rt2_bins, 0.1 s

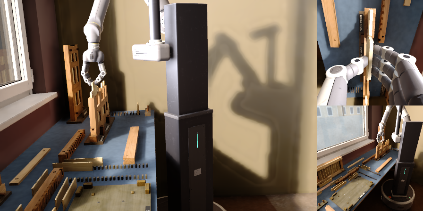R 298 337 315, 3 7 -100, 53 84 8, 4, tips 0 -15 176, 30 12 178, 0 13 178, -30 13 178. Base. Camera -1325 981 529, 82 -53 -21, -55 -83 -4

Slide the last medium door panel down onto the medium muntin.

0 128 128 120 128 128 128 255 128 128 128 128 128 128 128 128 128 128 128 128 128 128 128
